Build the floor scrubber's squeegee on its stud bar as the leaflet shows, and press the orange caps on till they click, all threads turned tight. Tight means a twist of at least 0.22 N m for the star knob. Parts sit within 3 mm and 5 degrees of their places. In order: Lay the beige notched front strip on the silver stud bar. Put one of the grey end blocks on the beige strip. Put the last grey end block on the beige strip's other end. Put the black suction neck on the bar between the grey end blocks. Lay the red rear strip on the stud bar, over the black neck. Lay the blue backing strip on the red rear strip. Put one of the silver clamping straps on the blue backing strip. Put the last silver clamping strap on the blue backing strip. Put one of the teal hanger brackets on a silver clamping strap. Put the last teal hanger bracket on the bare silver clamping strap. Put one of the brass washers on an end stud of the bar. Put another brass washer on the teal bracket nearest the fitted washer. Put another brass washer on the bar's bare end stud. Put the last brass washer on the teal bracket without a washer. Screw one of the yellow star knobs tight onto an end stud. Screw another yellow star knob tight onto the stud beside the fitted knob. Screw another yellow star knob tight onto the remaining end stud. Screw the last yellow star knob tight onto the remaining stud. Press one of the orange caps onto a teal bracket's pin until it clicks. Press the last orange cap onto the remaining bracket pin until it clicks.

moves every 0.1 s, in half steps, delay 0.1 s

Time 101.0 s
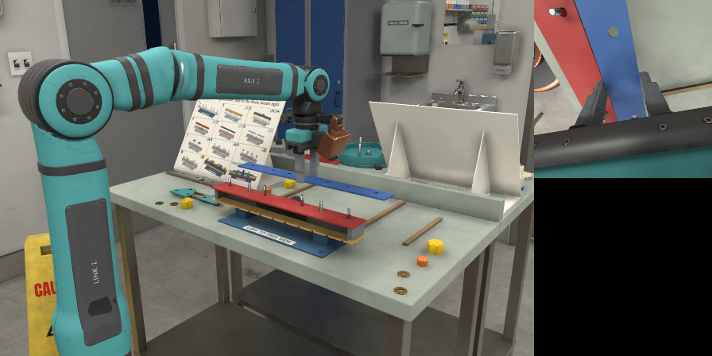C516 R523581530500600500566500575043

R438520474
R467518486
hold
hold
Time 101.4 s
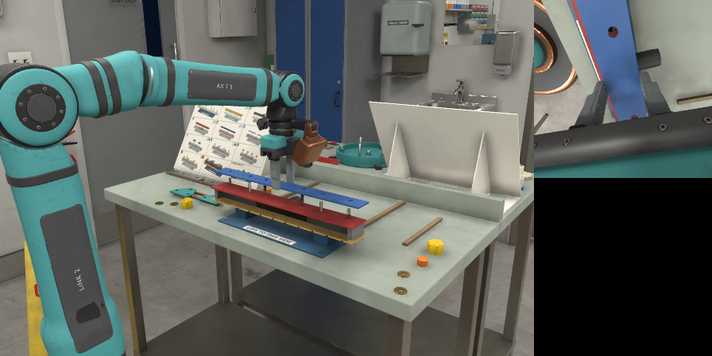C516 R511583525500600500566500575043

hold
hold
R499502498
R499508498
R499514498
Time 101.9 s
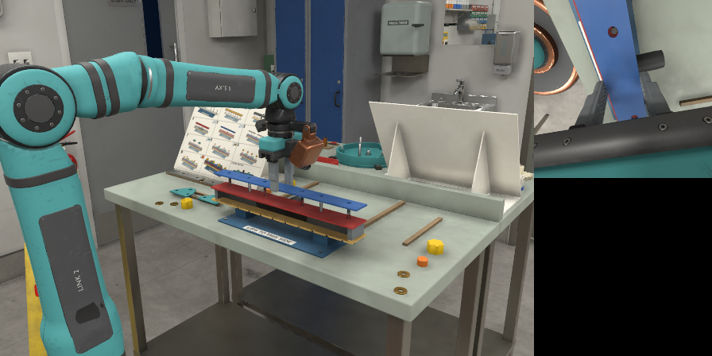C516 R510584525500600500566500575043

R500518500
R499524498
R499530498
R497530500
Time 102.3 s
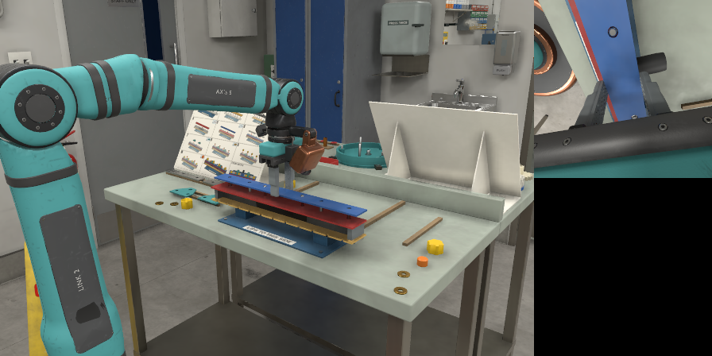C516 R510588525500600500566500575043

R497526500
hold
R499506498
hold
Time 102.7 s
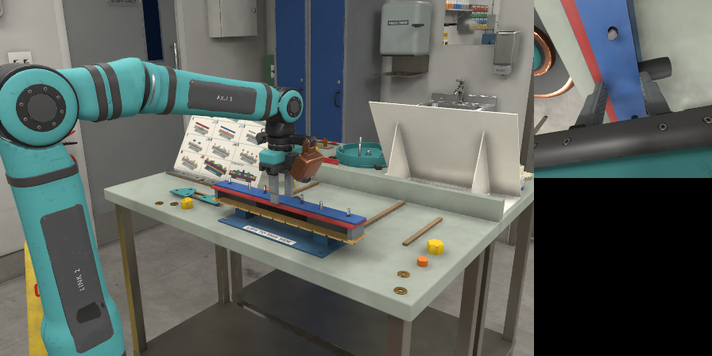C516 R510592525500600500566500575043

hold
hold
R499500498500500500510
hold
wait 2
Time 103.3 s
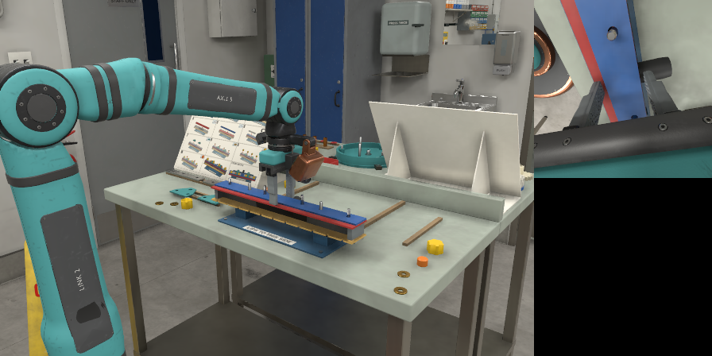C516 R510592525500600500566501575053

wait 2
R497478503
R491454511
R472430535
R452422563502500499491
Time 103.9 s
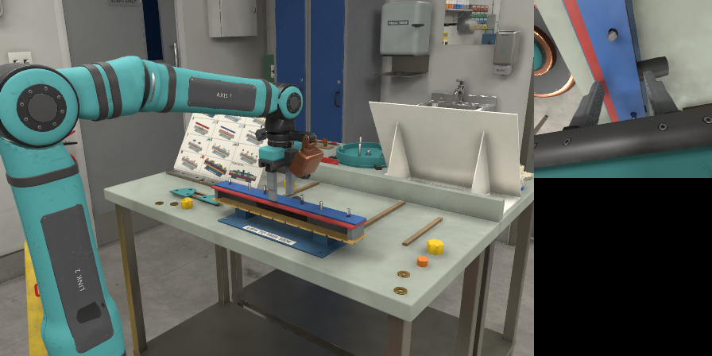C516 R509589526500600500566501575053

R430434593
R419452613
R411472623
R408484628
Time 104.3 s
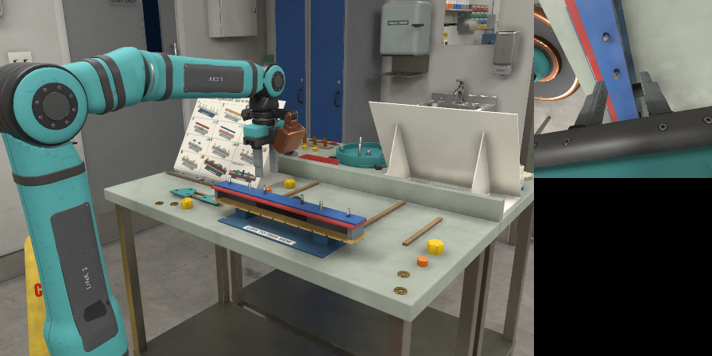C516 R501579539501600500566500575044

R405494628
R406496630
R405498628
R406498630
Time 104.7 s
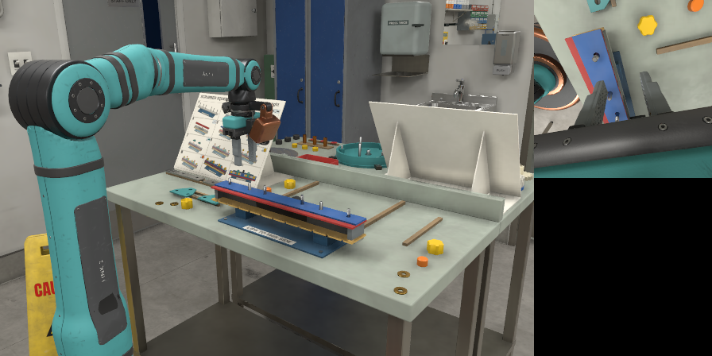C516 R484577562501600500566500575044

R406500630
R406500630
R406500630
R406498630
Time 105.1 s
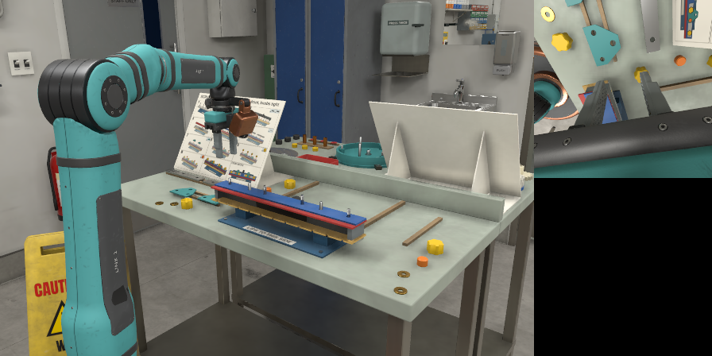C516 R471577581501600500566500575044

R406498630
R406500630
R406502630
R408504628
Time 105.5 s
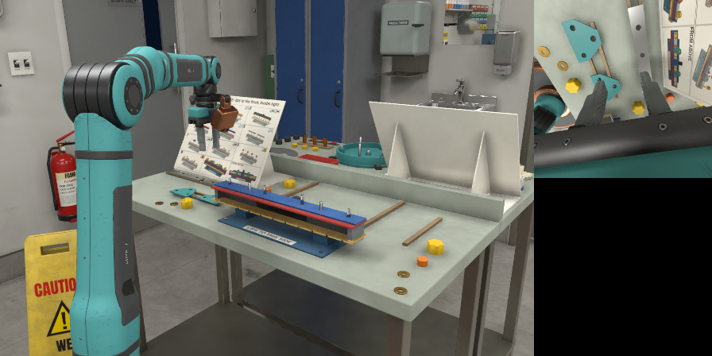C516 R454577605501600500566500575044

R409514627
R411530623
R420560612
R431586597
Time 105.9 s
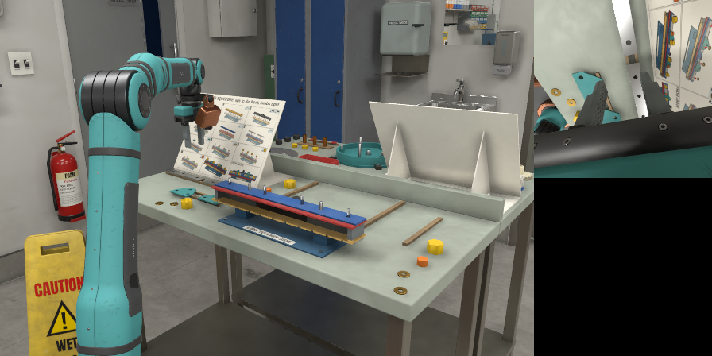C516 R439580626501600500566500575044

R451608569
R470614542
R486598517
R497572505
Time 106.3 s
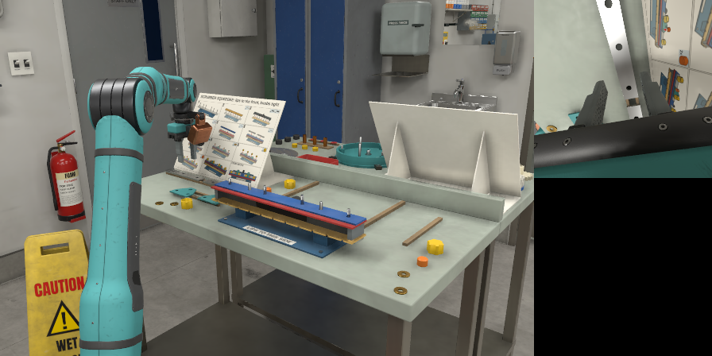C516 R431598637500600500566500575044

R499540498
hold
R500504497500500500500
hold
